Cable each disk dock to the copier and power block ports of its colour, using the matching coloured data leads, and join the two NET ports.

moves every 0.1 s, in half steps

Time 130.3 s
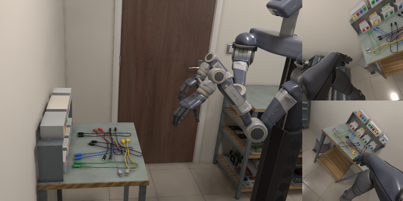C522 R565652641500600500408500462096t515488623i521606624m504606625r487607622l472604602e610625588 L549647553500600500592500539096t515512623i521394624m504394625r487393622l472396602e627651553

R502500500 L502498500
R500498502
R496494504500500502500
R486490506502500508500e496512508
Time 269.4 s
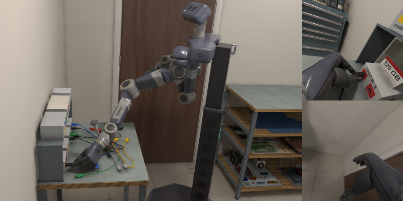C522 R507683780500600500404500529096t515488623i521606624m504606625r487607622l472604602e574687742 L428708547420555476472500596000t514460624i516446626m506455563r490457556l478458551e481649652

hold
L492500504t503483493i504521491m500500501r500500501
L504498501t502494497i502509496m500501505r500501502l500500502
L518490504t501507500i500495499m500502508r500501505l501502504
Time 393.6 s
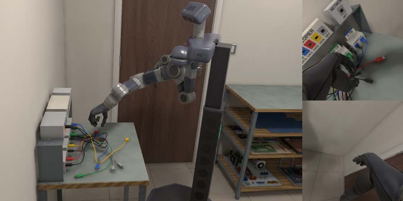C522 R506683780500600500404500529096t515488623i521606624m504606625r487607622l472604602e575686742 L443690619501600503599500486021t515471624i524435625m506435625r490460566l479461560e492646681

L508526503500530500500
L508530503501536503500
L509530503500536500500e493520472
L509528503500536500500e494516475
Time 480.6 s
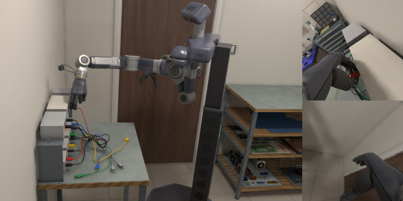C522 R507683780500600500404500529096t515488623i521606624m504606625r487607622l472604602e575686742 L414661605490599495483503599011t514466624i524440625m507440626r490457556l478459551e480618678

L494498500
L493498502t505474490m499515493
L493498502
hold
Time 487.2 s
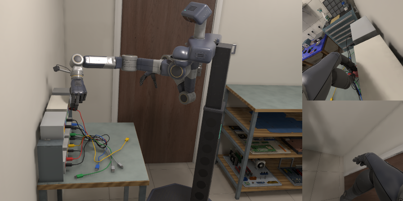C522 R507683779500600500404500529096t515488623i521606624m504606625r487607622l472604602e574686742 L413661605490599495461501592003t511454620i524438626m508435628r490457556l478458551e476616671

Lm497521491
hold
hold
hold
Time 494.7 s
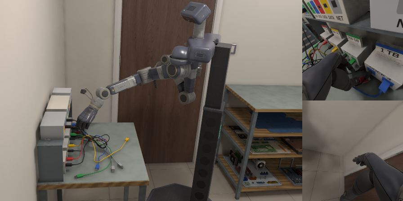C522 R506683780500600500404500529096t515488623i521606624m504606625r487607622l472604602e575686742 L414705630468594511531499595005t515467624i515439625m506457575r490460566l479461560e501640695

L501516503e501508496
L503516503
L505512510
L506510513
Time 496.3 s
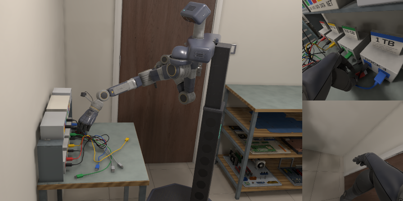C522 R506683780500600500404500529096t515488623i521606624m504606625r487607622l472604602e575686742 L415711635471595509530500595003t518465623i516436625m506457575r490460566l479461560e504643695

L508510507497498490500t491517502
L508512507498498493500t490518502
L509514505498500493500t489519502
Lt489519502
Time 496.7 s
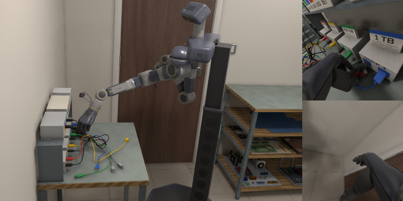C522 R506683780500600500404500529096t515488623i521606624m504606625r487607622l472604602e575686742 L415712635475597507528500596005t518467623i516436625m506457575r490460566l479461560e503644694

Lt488519502
L509508505501502498500t488519502
Lt487519502
L508510507t487519501
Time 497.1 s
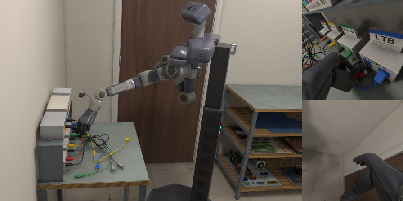C522 R506683780500600500404500529096t515488623i521606624m504606625r487607622l472604602e575686742 L415712635475597508528500596007t517469624i516436625m506457575r490460566l479461560e503644693

hold
Lt486519500
hold
L509508505t494508501i500503500
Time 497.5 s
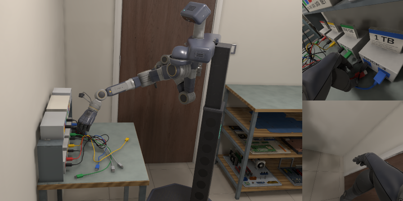C522 R506683780500600500404500529096t515488623i521606624m504606625r487607622l472604602e575686742 L415712635475597508528500596008t517470624i516436625m506457575r490460566l479461560e503644693

L508504503t497503500
L504500501t498502500i500503500
Lt497503500i500504500
Lt497504501
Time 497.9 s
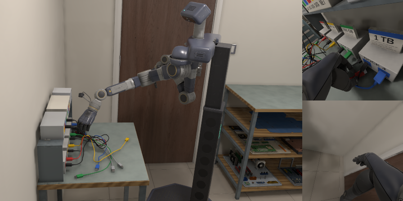C522 R507683780500600500404500529096t515488623i521606624m504606625r487607622l472604602e575686742 L415712635476597508529499596003t518467623i516439625m506457574r490460566l479461560e502644693

Li500504500
Lt498500500i501503499m500500499r500500499
Lt498496499i501507498m500500497r500500497l500500498
L504502501t498495499
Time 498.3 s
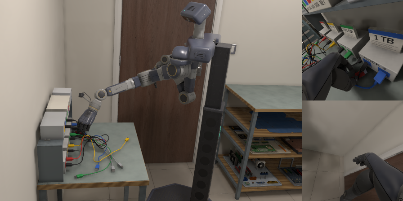C522 R507683780500600500404500529096t515488623i521606624m504606625r487607622l472604602e575686742 L415712635476597508529500596000t518465623i516442625m506456573r490460565l478461559e502644693

Lm500500497r500500497l501500497
Lm500500497r500500497
L503502499i501506498m500500497l501499498
L503502492r500499498l500499498
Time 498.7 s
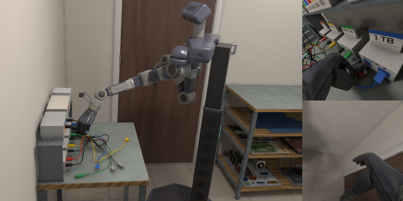C522 R507683780500600500404500529096t515488623i521606624m504606625r487607622l472604602e575686742 L415712634476597508529500596000t517463623i516443625m506456569r490460562l479460556e503644693

L505500487
L504500484e491494497
L502500482t499496499i501505499m500500499
L502496482t500496499i501504499m500500498r500499499l500500499
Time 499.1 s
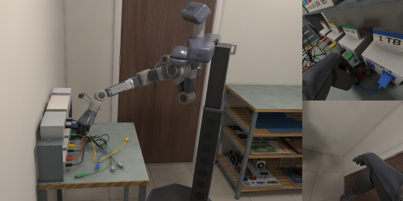C522 R506683780500600500404500529096t515488623i521606624m504606625r487607622l472604602e575686742 L415712631476597508529499596000t516462623i517448624m506456568r490459561l479460555e501643693

L504496484t500495499i501504499r500499498
Lt499505502i499495502m500500501r500500501l500500501
Lt499501502i499498502m500500507r500502506l500501505
Lt499499502i499500502
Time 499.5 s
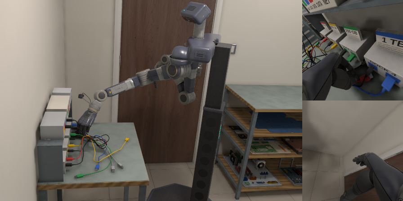C522 R506683780500600500404500529096t515488623i521606624m504606625r487607622l472604602e574686742 L416711630476597508529499596000t515463624i516446626m507457571r490460563l478460557e500643692

Lt499496500i500503500
Lt500494500i501505499
Lt500494500i501506499
Lt500494500
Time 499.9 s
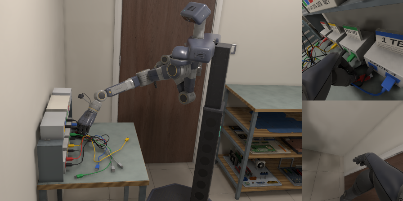C522 R506683780500600500404500529096t515488623i521606624m504606625r487607622l472604602e574686742 L416711630476597508529500596000t515460625i517448626m507456574r490460566l478461559e500643692

Lt500493499
Lt501493497i501505498
Lt502486495i502511496m500500498r500499498l501500498
Lt502480493i503517493m500500497r500500497
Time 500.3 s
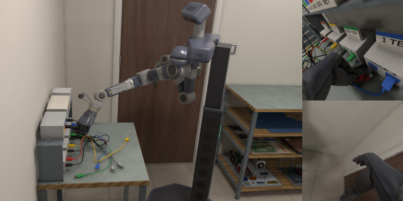C522 R506683780500600500404500529096t515488623i521606624m504606625r487607622l472604602e575686742 L416711630476597508529500596000t515460625i517450625m507456573r490460565l479461558e500643692

Lt502479493i503517493m500500497l501499497
Li503517493m500500497r500500497
Lt503478493m500500497r500500497l500500498
Lm500500497r500500497l500500498
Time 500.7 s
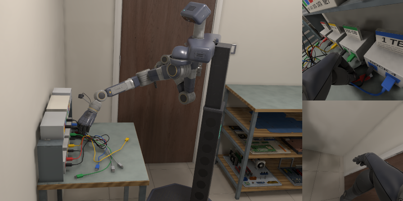C522 R506683780500600500404500529096t515488623i521606624m504606625r487607622l472604602e575686742 L416711630476597508529500596000t513460626i517452625m507456569r490460561l479460555e500643692

Lt503478492m500500497r500500497l500500498
Lt503476492i503517492m500500497r500500497l500499498
Lm500500497r500499497l500499498
Lt504477492m500500497l500499498
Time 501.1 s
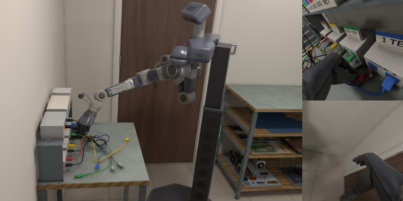C522 R506683780500600500404500529096t515488623i521606624m504606625r487607622l472604602e575686742 L416711630476597508529500596000t513457625i517449625m507456566r491460558l479459553e500643692

Li503520491m500500497l500499498
Lm500499498r499499499
Lt501499499i499500500m500499500r499498500l501500500
Lt502501499m500500504r499500503l501501503
Li501500500m500501507r500501506l501502505
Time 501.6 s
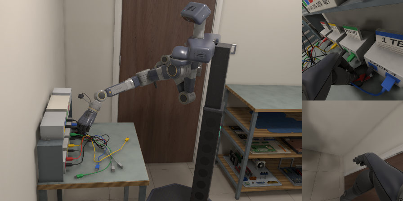C522 R506683780500600500404500529096t515488623i521606624m504606625r487607622l472604602e575686742 L416711630476597508529500596000t514459625i517447626m507456566r490459559l479459553e500643692

Lt502493498i502509497r500501506l500502505
Lt502485496i503514495r500500503l500501502
Lt503479493i503518492m500500498r500499498l500499499
Lt503477492i502518492m500500497l501499498
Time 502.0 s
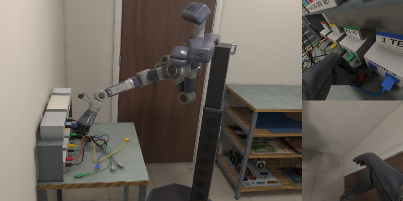C522 R506683780500600500404500529096t515488623i521606624m504606625r487607622l472604602e575686742 L416711630476597508529500596000t512458625i517451625m507456569r490459561l478460556e500643692

Lt504477493m500500497l501499498
Lt505478493m500500497r500499497l500499498
Lm500500497l500500498
Lm500500497r500499497l500500498
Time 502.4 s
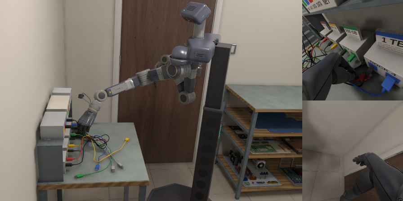C522 R506683780500600500404500529096t515488623i521606624m504606625r487607622l472604602e575686742 L416711630476597508529500596000t511458625i517450625m506456566r490458558l478459553e500643692

Lt503500499i500498501m500500499r500500499l500500499
Lm500501503r500501503l500501502
Lt503500498m500501506r500502506l501501505
Lt503489497i502510496r500501505l501501504
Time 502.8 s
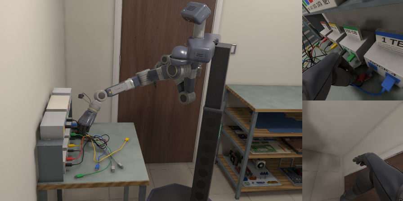C522 R506683780500600500404500529096t515488623i521606624m504606625r487607622l472604602e575686742 L416711630476597508529500596000t513459625i517448626m506457569r490459562l479460556e500643692

Lt503482495i503516493m500500501r500500501l501500501
Lt504478493i504520491m500500497r500500497l500500498
Lr500500497
Li499518492m500500497r500500497l500500498
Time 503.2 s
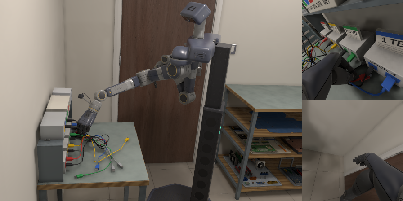C522 R506683780500600500404500529096t515488623i521606624m504606625r487607622l472604602e575686742 L416711630476597508529500596000t509455624i517451625m506456568r490459560l479460555e500643692

Lm500500497r500499497l500499498
Lt506495497i501505498m500500497l501499498
Lt506501499i501499500m500499498l500499499
Lm500500502r500500502l500500502
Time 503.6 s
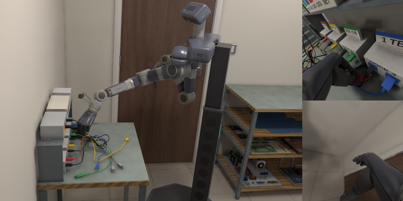C522 R506683780500600500404500529096t515488623i521606624m504606625r487607622l472604602e575686742 L416711630476597508529500596000t510458624i518450625m506456565r490459558l479459553e500643692

Lt505496499i501503499m500500504r499500503l500500502
L501494498500502500500t504497500i500502500
L501486498499506497500t504503500i499496500m500500504r500500503l500500502
L500482500497508497500t504508500i499491500m500500505r500499504
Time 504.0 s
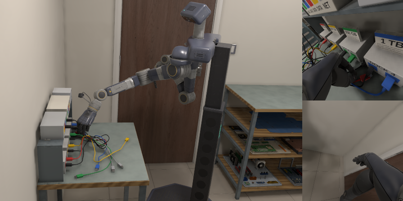C522 R506683780500600500404500529096t515488623i521606624m504606625r487607622l472604602e575686742 L416710630477597508531500595000t511459624i518449625m506456569r490459561l478459555e500642692

L500482504497510497500t503509500i498489500m500500505l501502504
L498488510500510496500t502506500i498493500r500500502
L499494515500508496500r500501501l501501503
L500502513499506497500r500501501
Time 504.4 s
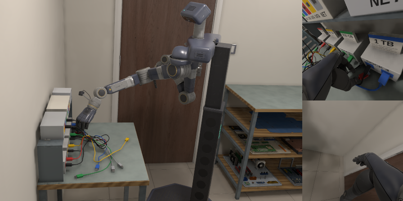C522 R506683780500600500404500529096t515488623i521606624m504606625r487607622l472604602e575686742 L415708632481598508538500592003t515467624i516440625m506456574r490459565l479461559e500640693

L501510509r500501501l500500501
L502516505
L504516501r500501501
L503516499
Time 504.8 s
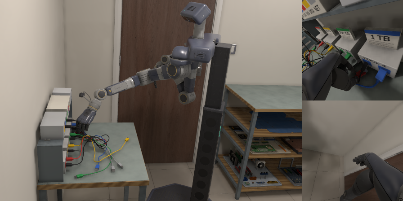C522 R506683780500600500404500529096t515488623i521606624m504606625r487607622l472604602e575686742 L415711633481598508539500592002t517465623i516440625m506456574r490460566l479461560e501642693

L503516499t499502501
L504512500t498503501
Lt497504501
Lt496505501
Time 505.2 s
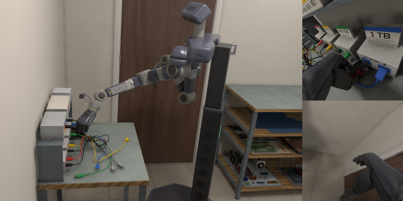C522 R506683780500600500404500529096t515488623i521606624m504606625r487607622l472604602e575686742 L415713633481598508539500592001t518464623i516440625m506456574r490460566l479461560e501643692

Lt495506502
Lt494507502
hold
Lt494506501
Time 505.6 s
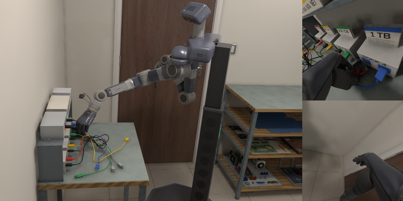C522 R506683780500600500404500529096t515488623i521606624m504606625r487607622l472604602e575686742 L415713633481598508539500592003t517466625i516440625m506456574r490460566l479461560e501643692

hold
L503502499t498495500i500504500
L500498500t499494500
L500498500i500504500
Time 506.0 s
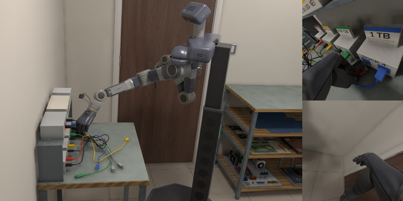C522 R507683780500600500404500529096t515488623i521606624m504606625r487607622l472604602e575686742 L415713633482598508539500592000t515463625i516442625m506456574r490460566l479461560e501643692

Lt500494499i501504500
L501498498t500494499i501504500
Lt500494500i501504500
Li500505500
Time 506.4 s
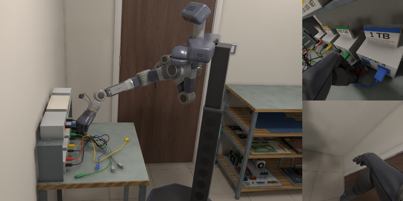C522 R506683780500600500404500529096t515488623i521606624m504606625r487607622l472604602e575686742 L415713633482598508539500592000t515457625i517445626m506456574r490460566l479461560e501643692

Lt500496500i501506499
Lt500497499i500504499
Lt501490497i502510497m500500498r500500499l500500499
Lm500500497r500500497l501500497
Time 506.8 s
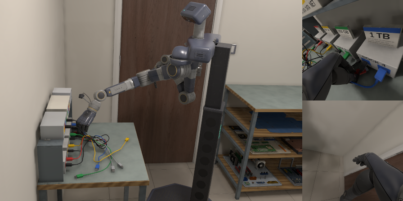C522 R506683780500600500404500529096t515488623i521606624m504606625r487607622l472604602e575686742 L415713633482598508539500592000t515457625i516447626m506456574r490460566l479461560e501643692

L503498497t501488496i502511496m500500497
L505498491i502512496m500500497r500500497e494492500
L507496486501500503500t501487496i501512496m500500497r500500497l501500497
L506496483502500505500t501489496i501511496m500500497
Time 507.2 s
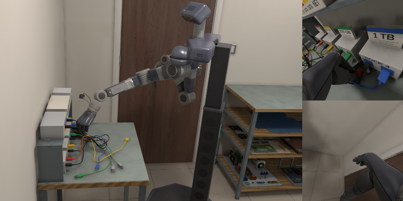C522 R506683780500600500404500529096t515488623i521606624m504606625r487607622l472604602e574686742 L415712631480598508539500592000t515456625i517449626m506456569r490460562l479461556e500642693

L507496486m500500497r500500497
L507492488501500503500m500500497r500500497l500499498
L504490489500500504500t501487496m500500497
L504490489i501509497m500500497r500499498l500499498
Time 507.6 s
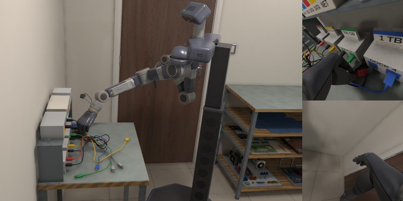C522 R506683780500600500404500529096t515488623i521606624m504606625r487607622l472604602e574686742 L416711629478597509539501592000t514458625i517450625m506456566r490460559l479460553e500641693

L505492491501500503500
Li502510496m500499498l500499499
Lr499499499
hold
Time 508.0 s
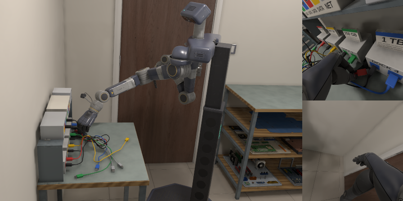C522 R506683780500600500404500529096t515488623i521606624m504606625r487607622l472604602e574686742 L416710628477597509539500592000t513457625i517449625m506455563r490459557l479459552e500640693

Lr500498499
L503496499i501510496
L505488498t502489497r500499500
L508478496m500500501
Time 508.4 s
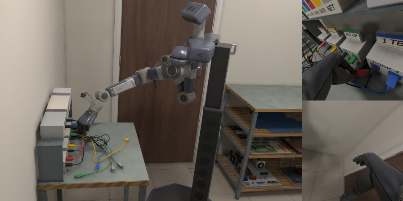C522 R506683780500600500404500529096t515488623i521606624m504606625r487607622l472604602e574686742 L417709628477597509539500592000t513457625i517449625m506455563r490458557l479459552e500640693

L512470496
L520464497502508501500i502510497
L531462503503522503500m500501501e505462521
L540468506504532506500
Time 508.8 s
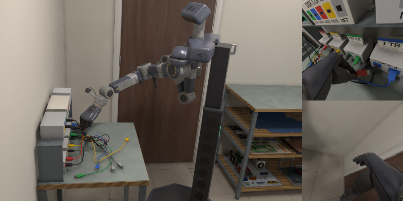C522 R506683780500600500404500529096t515488623i521606624m504606625r487607622l472604602e574686742 L422701628476596514549500587000t513457626i517449626m506455564r490458557l479459552e501634697

L546474508504534506500t503488496i501511496
L548480514504536506500i501510496
L547486517505536508500r500500501
L547496517506536507500
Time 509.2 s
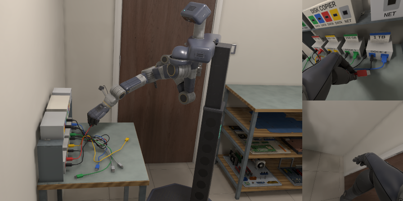C522 R507683780500600500404500529096t515488623i521606624m504606625r487607622l472604602e574686742 L432697632476594523570500571000t512457625i517449625m506456565r490458558l479459552e508640700

L546506519507536505500t504486496i502512496m500500499r500499500
L546514519507534505500t504485495i502513495r500499499
L542522518507534505500t504483495i502515494m500499498l500499499e526548482
L537530516509534505500t504485495i502513495r500500498e518546475
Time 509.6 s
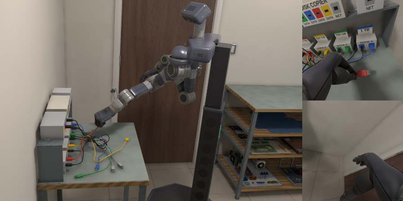C522 R507683780500600500404500529096t515488623i521606624m504606625r487607622l472604602e574686742 L442701637481592533587500550000t512457625i517449625m506455564r490457557l478459552e516651697

L531538514509534505500t504488497i502509497r500500499e512548468
L522542510508530503500m500501501l500500501
L512540507506524502500r500501501
L508534503504516501500
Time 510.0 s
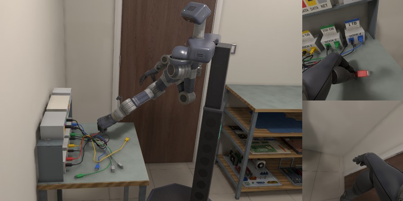C522 R506683780500600500404500529096t515488623i521606624m504606625r487607622l472604602e574686742 L446710639487590541595500531000t513458626i518449626m506455564r490458557l478458552e518661690

L504526501l501501501
L504514501m500500501
L502504501
Li501510496
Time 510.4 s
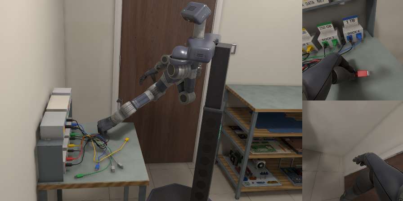C522 R507683780500600500404500529096t515488623i521606624m504606625r487607622l472604602e574686742 L446712640487590541596500529000t513457626i518449626m506455564r490458557l479459553e519663688

Lt503486496i501512496l500499499
Lt503484495i501513495m500500499r499499499
Lt503487496i501511496m500501500r500499500
Lt503498499i500501499m500502503r500501502l500500501
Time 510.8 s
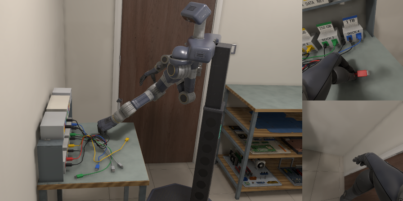C522 R507683780500600500404500529096t515488623i521606624m504606625r487607622l472604602e574686742 L447712640487590542596500529000t512457625i517449625m506455564r490457557l478458552e518663689

L503500497t503510499i499490500m500503506r500502507l501502505
Lt503514499i498485500m500501506r500501504l501502507
Lt502515499i498486500r500501503
Lt500509499i499492500m500500502r500500502l500501503
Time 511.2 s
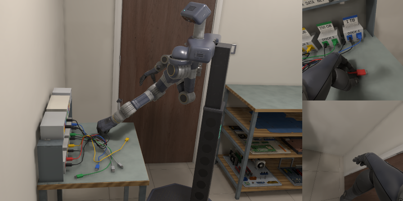C522 R506683780500600500404500529096t515488623i521606624m504606625r487607622l472604602e574686742 L447713640487590542596500530007t515469625i515437625m506457570r490459562l479460558e519663688

Lt500503500m500500502
Lm500500502r500500502l500500501
Lm500500502r500500502
Lm500500502
Lm500499502
L499500502504504501500i500501500
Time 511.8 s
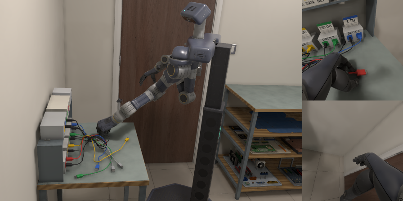C522 R506683780500600500404500529096t515488623i521606624m504606625r487607622l472604602e574686742 L447712640487590542596500529012t515472625i515434625m507457574r490459565l479461560e519663689

L498498506509510503500
L497498508514514503500
L497498509514516503500
L497498509516516504500
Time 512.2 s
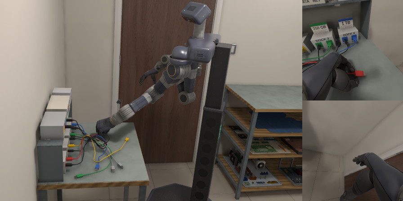C522 R506683780500600500404500529096t515488623i521606624m504606625r487607622l472604602e574686742 L446712642490585552598500519012t515472625i515434625m507456574r490459565l479461560e516665684

L497498508516516504500
L498498506512512502500
hold
hold
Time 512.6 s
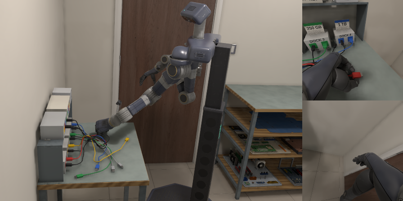C522 R506683780500600500404500529096t515488623i521606624m504606625r487607622l472604602e574686742 L445712643493581558599500512011t515472625i515434625m507456574r490459565l479461560e513667680

L502500501
hold
L500500500500502500500t500495500i500505500
L500500500500506500500
L502500501500506500500t500495500i500505500
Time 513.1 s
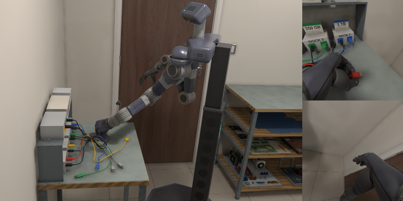C522 R506683780500600500404500529096t515488623i521606624m504606625r487607622l472604602e574686742 L445712644494581558600500510007t515469625i515438626m507456574r490459565l479461560e512667679

Lt500495500i501506500
Lt500496499i501505499m500500499
Lt501491497i502510497m500500497r500500498l500500498
Lt501488496i502512496r500500497l501500497
